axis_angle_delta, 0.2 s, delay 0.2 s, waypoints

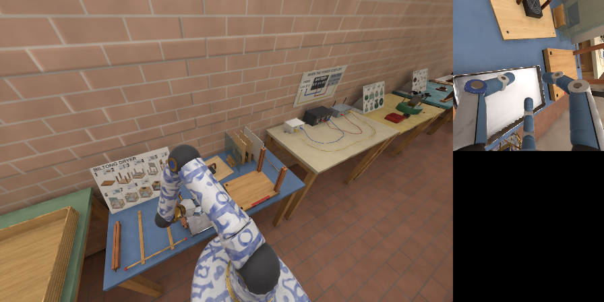R 473 44 831, 38 -66 -65, -61 -71 36, 54, tips 0 -35 147, 30 18 147, -30 18 147. Base. Camera 14 113 1617, 66 -35 -67, -47 -88 0

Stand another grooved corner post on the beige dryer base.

position: 0.4 0.4 -0.2; rotation: 0.39 0.74 0.54 1.8; gripper: 5.4; thumb: 0.0 -0.1 0.0; index: 0.0 0.0 0.0; middle: 0.0 0.0 0.0
